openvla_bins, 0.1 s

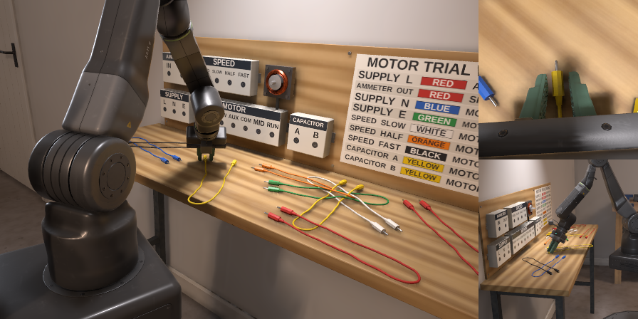R -104 -10 1042, -11 55 83, 99 1 12, 24. Base. Camera 1187, 5 -94 -34

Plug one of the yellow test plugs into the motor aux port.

128 128 128 128 128 128 1 128 128 128
